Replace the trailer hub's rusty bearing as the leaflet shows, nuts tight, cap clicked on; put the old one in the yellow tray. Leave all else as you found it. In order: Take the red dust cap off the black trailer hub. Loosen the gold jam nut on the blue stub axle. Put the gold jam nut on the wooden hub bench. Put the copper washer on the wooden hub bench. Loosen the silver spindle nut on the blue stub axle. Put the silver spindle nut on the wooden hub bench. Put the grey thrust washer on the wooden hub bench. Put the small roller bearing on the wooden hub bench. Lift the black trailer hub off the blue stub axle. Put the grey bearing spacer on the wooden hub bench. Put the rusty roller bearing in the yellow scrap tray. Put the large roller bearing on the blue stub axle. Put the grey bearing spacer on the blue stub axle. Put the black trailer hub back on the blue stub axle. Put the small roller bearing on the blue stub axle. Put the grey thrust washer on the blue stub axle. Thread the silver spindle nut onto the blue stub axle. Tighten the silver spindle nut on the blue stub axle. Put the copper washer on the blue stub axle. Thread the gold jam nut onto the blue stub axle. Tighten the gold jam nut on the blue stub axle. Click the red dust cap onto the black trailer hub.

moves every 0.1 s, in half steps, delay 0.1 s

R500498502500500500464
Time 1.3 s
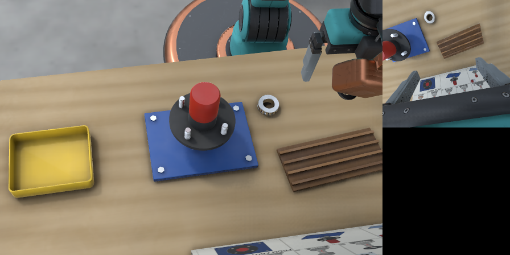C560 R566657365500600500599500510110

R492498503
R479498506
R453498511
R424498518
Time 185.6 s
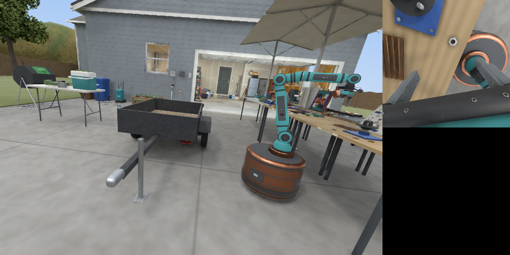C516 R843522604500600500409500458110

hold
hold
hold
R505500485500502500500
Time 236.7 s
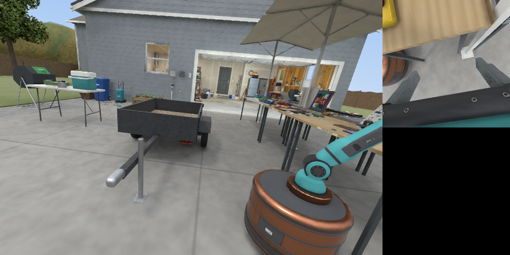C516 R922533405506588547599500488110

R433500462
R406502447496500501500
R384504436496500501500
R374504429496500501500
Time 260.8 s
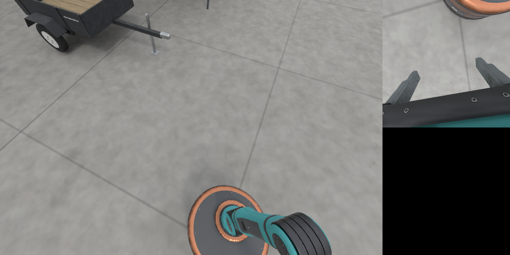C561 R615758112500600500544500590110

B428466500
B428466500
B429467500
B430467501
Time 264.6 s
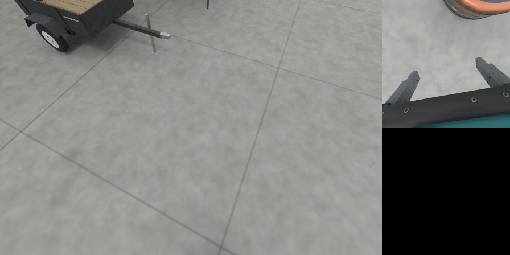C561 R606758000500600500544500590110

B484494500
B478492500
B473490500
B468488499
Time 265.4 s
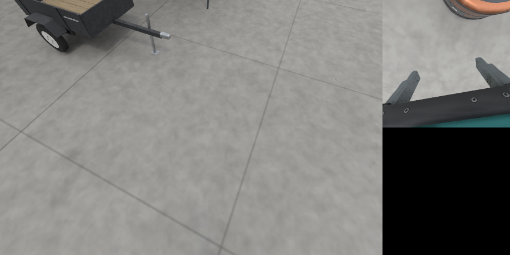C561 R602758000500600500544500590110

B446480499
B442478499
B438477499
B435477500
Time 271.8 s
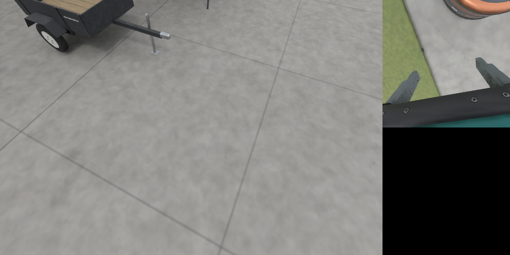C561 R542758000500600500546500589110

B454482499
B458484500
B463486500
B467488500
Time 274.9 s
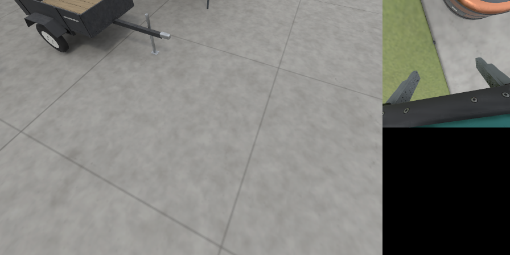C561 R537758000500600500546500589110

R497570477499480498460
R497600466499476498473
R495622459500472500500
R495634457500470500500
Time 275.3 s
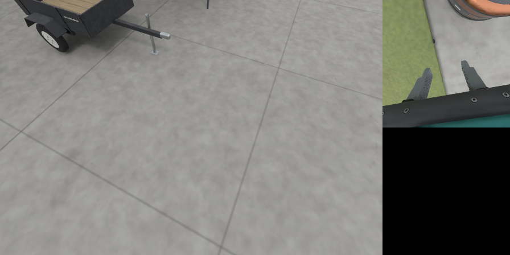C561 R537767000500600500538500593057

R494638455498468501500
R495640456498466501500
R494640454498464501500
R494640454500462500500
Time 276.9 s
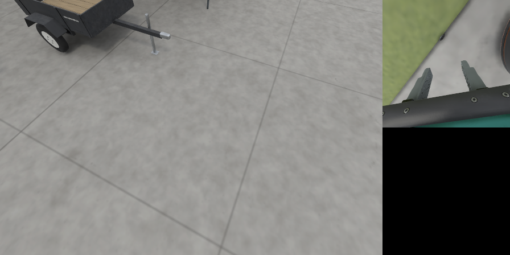C561 R534858000500600500453500588057

R498646485500458500500
R499646492500460500500
R498648496499460502500
R497646497497462500500
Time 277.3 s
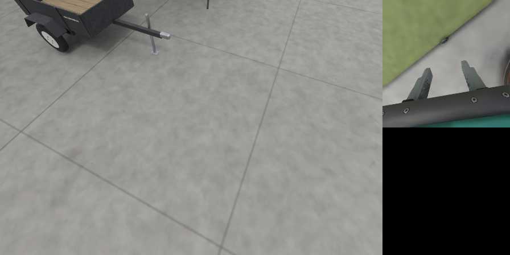C561 R533881000500600501433499574057

R497646497497464500500
R499644499499468499500
R499636498499470498500
R499622498500472500500
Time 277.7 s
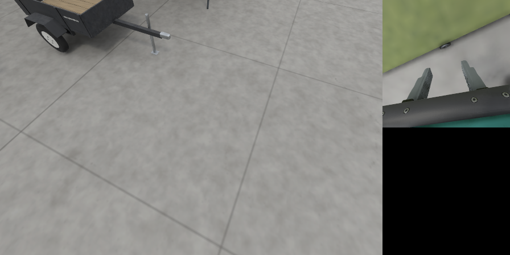C561 R533905000500600500420500559057

R499594498498474501500
R500566500498478501500
R500534500497484499500
hold
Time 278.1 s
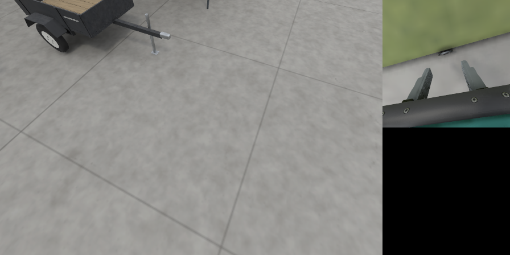C561 R533923000500600500412500547057

R500502500
hold
R500498500
hold
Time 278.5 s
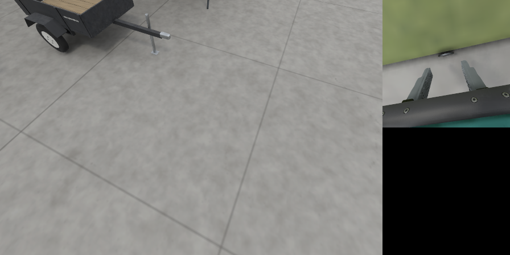C561 R533925000500600500410500543057

hold
hold
R500496500
hold
R499496498
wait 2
R503504501492502497500
R503512501480502496500
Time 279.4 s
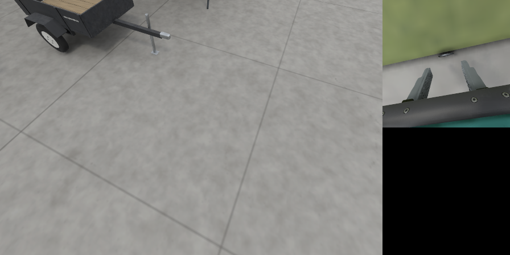C561 R533925000500600500410500543057

R505518502471502494500
R505518502466500494500
R507518501464500495500
R504518500463500498500
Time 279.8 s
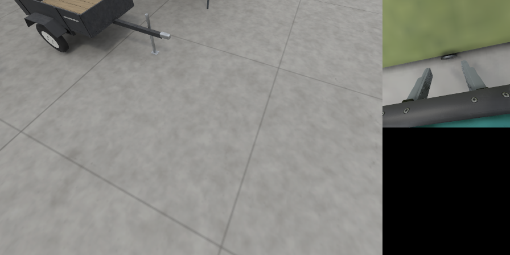C561 R534928000503599485410509544057

R503518501465502506500
R501516502468502513500
R499518503474504519500
R496518506479504525500
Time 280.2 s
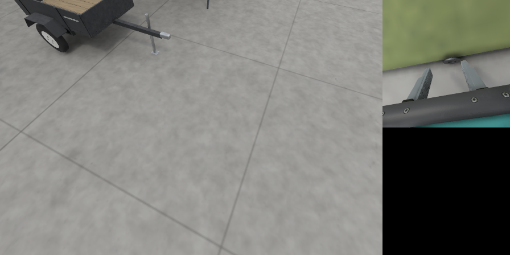C561 R534931000500594467410514542057

R494518507484504527500
R495518509489504527500
R498518510495504522500
R500518509496504515500
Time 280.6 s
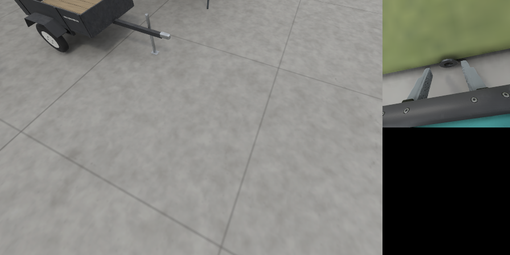C561 R534934000486590459410505543057

R502512508
R501508506500502504500
hold
R500498500
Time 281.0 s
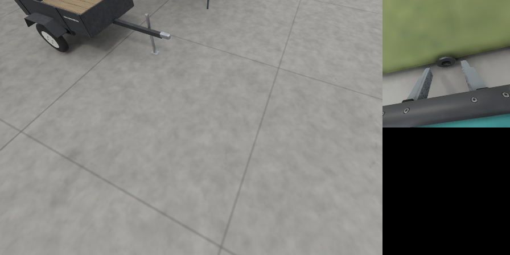C561 R534937000480589459410501544057

hold
hold
R497508495
R496518491
R494526487
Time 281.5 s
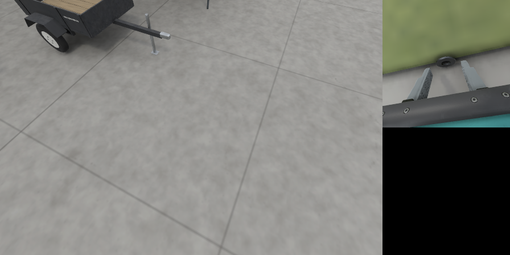C561 R534937000480589459410500545057

R494526487
R495520489
R496516493499500498500
R496510493
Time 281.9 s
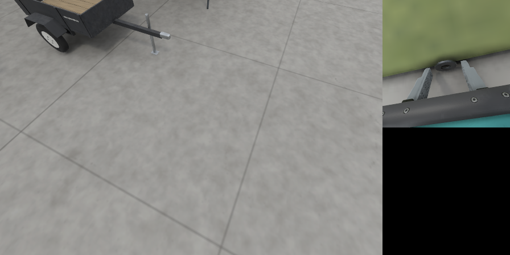C561 R533941000480589460410500545057

R497506495
hold
hold
hold
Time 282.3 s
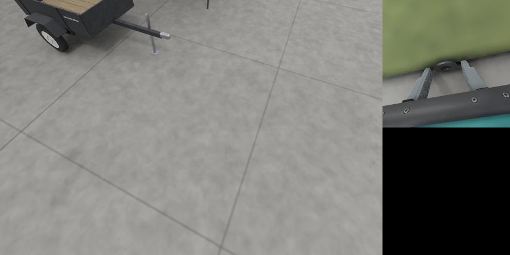C561 R533943000481589459410501544057

R499500498
R501500502
hold
hold
R500500500
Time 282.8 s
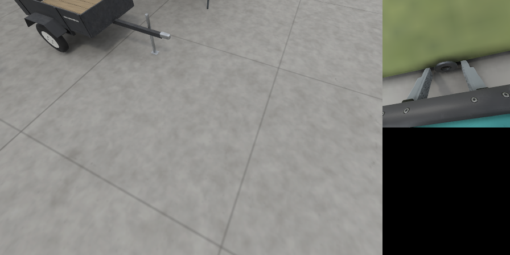C561 R533943000481589459410501544057

R500498500
hold
hold
R500498500500500500460
R500498500500500500460
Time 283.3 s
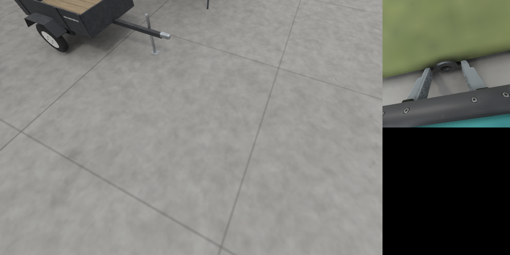C561 R533943000481589459410501545057

R500498500500500500460
R498496501498500501490
R498496501498500501490
R502492504500500500490
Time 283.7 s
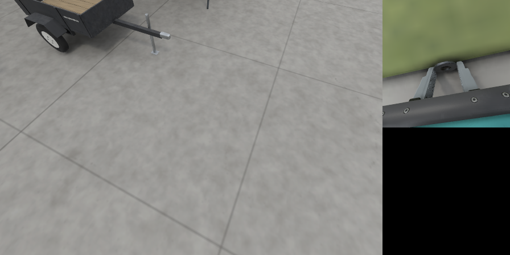C561 R533943000481589459410501545042

R503488505
R505478511
R507470514
R512460519
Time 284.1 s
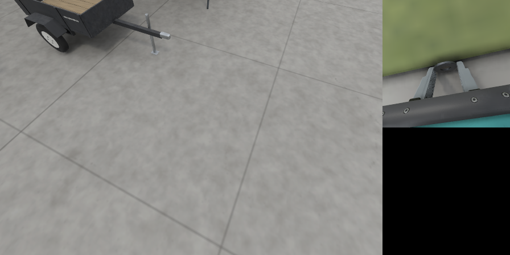C561 R533941000481589459410501545042

R511456522501500502500
R509466518
hold
hold
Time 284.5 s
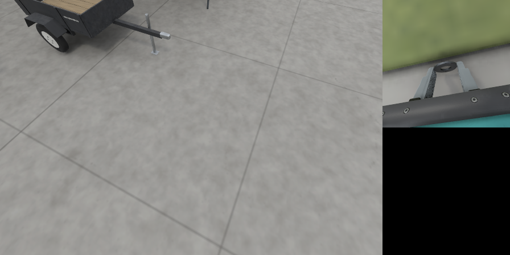C561 R535936000480589459410500545042

hold
hold
R500484500498498496500
R501472502499498494500
R502462504500496487500
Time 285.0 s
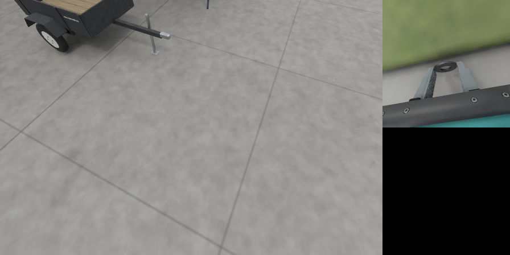C561 R535935000481589459410501544042

R504458503502496481500
R506458504508496474500
R507458506511494472500
R505458506519496474500
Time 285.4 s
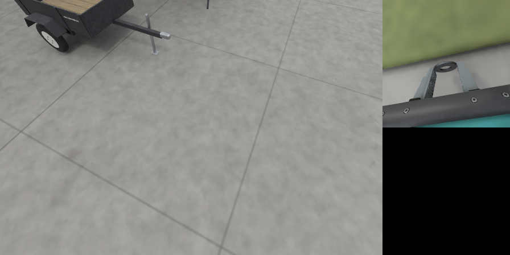C561 R536929000491592461410509542042

R504460509523496478500
R502460510528498485500
R501460513533498491500
R497458512537498498500
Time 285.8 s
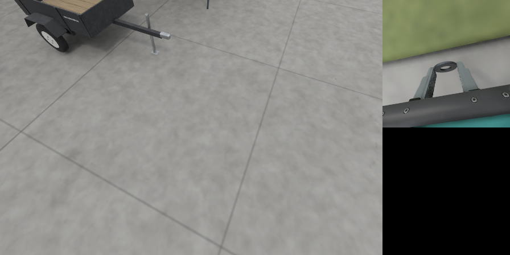C561 R536923000503596472411515542042

R497458512539500504500
R496458511536500505500
R498454510532500507500
R498436510522500505500
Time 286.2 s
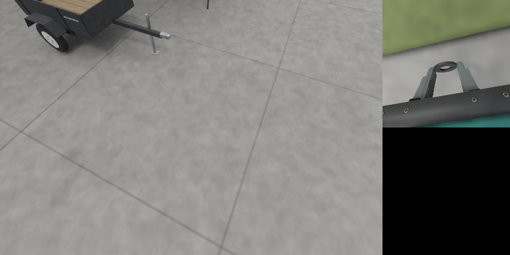C561 R536916000502600492410505544042

R498414505
R499396503
R500392500
R500408500
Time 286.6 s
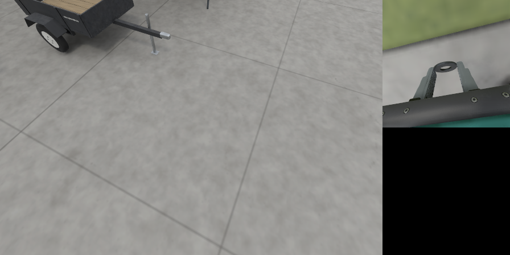C561 R536903000500600499410500544042

R500428500
R500456500
hold
hold
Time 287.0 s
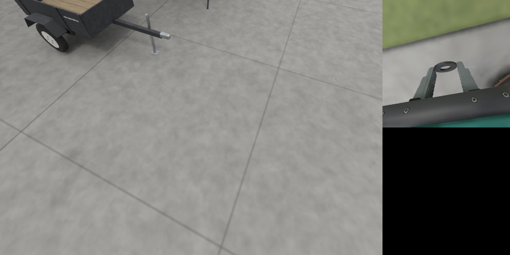C561 R536893000500600500410500544042

hold
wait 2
B503502500
B507504500
B512505500
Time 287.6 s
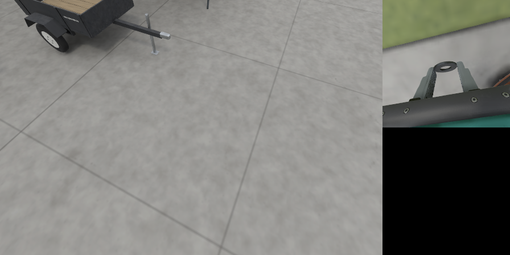C561 R536892000500600500410500544042

B516507500
R501498502 B520509500
B524511500
B528513500
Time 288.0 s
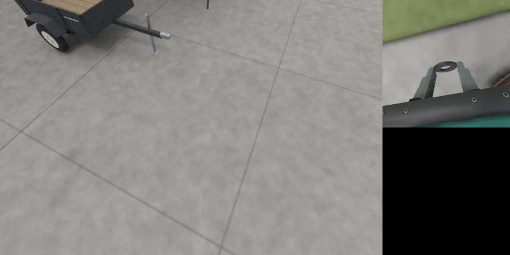C561 R537892000500600500410500544042

B532514500
B535516500
B538518500
B542520500
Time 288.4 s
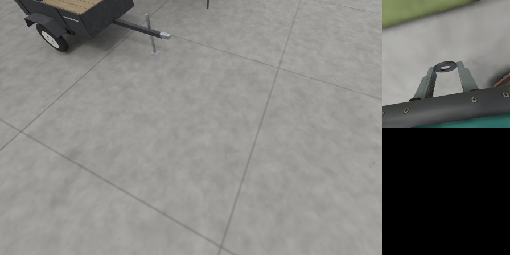C561 R538892000500600500410500544042

B546521500
B549522499
B551524499
B554525500
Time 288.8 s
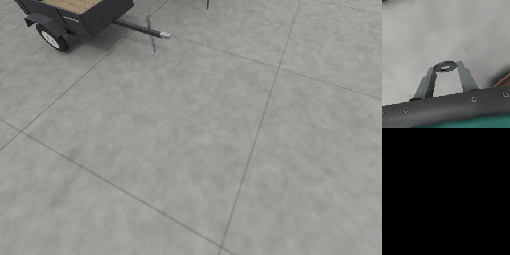C561 R540892000500600500410500544042

B557526500
B560527500
B562529500
B564530500
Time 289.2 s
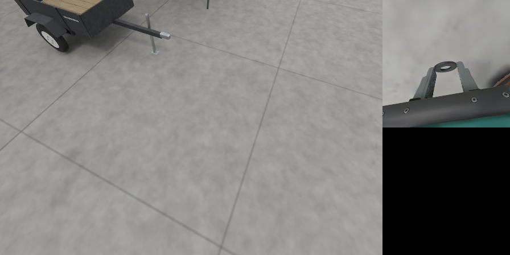C561 R542892000500600500410500544042

B566530500
B568531500
B569532500
B570533499
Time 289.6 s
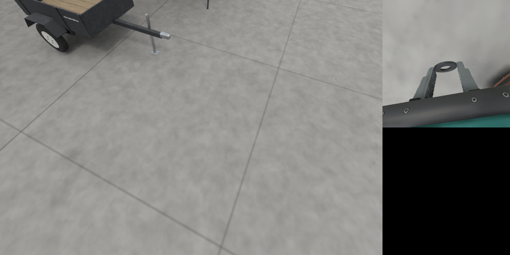C561 R545892000500600500410500544042

B571533500
B573533500
B573533500
B573533499
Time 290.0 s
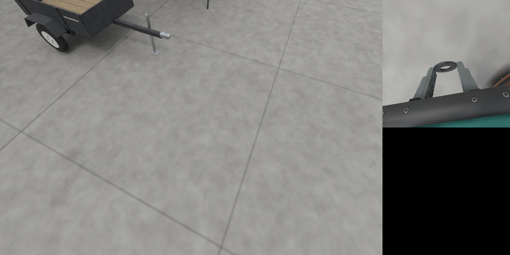C561 R548892000500600500410500544042

B573534500
B573534500
B573534500
B572533500
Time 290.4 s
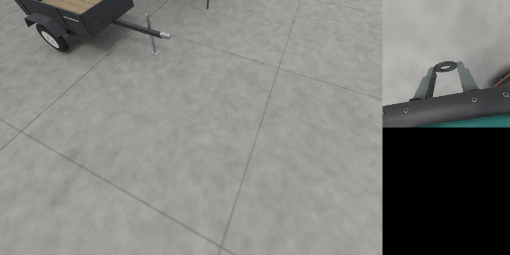C561 R551892000500600500410500544042

B571533500
B570532499
B569531499
B568531500
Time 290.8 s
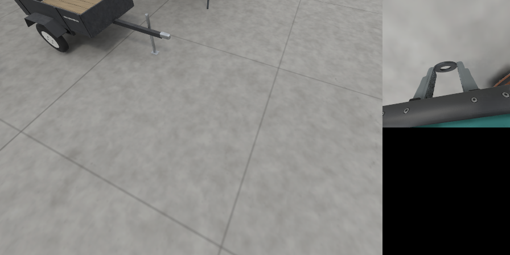C561 R554892000500600500410500544042

B566531500
B564530500
B561528500
B559527500
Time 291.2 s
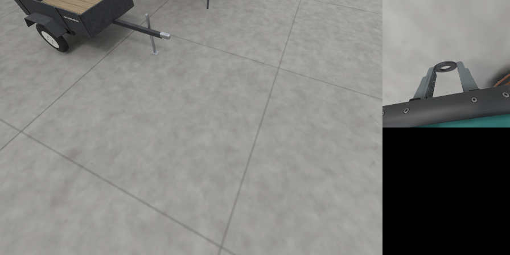C561 R557892000500600500410500544042

B557526500
B554525500
B551524500
B548522500
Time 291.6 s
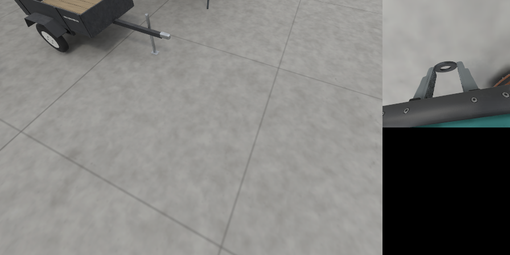C561 R559892000500600500410500544042

B545520500
B542519499
B538518499
B535516500
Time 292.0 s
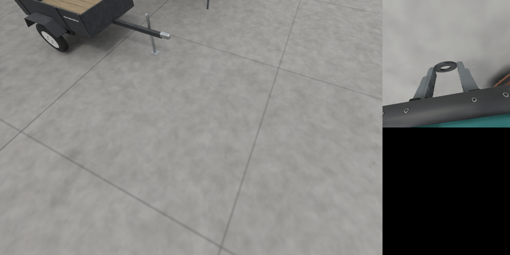C561 R561892000500600500410500545042

B531514500
B527512500
B523511500
B519509500
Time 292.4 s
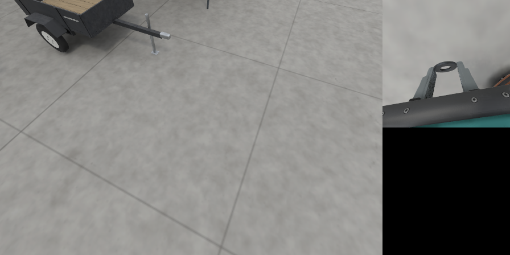C561 R562892000500600500410500545042

B515507500
B511505500
B507503500
hold
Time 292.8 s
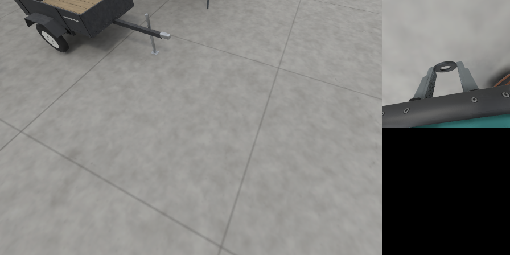C561 R563892000500600500410500545042

B502501500
B505502500
B510504500
B514506500
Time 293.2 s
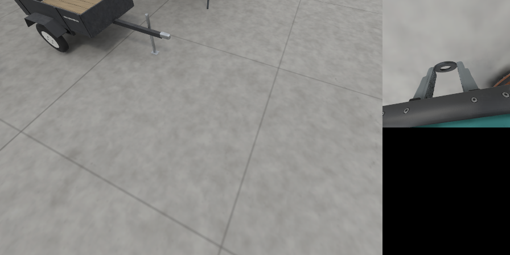C561 R563892000500600500410500545042

B518509500
B522510500
B526512500
B530513500
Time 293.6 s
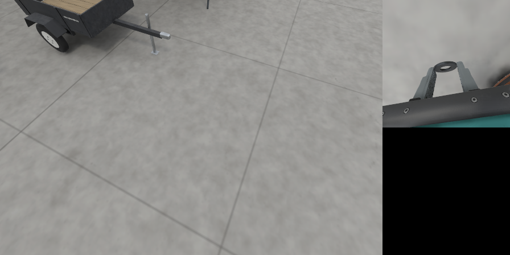C561 R564892000500600500410500545042

B533516500
B537517500
B541519500
B545520500
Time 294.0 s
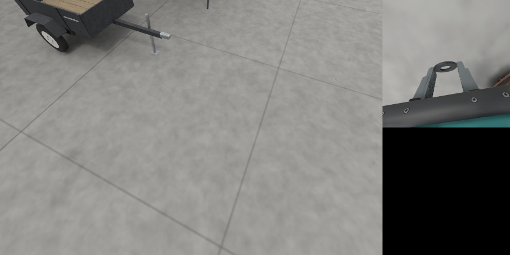C561 R565892000500600500410500545042

B548522500
B550523500
B553524500
B556525500
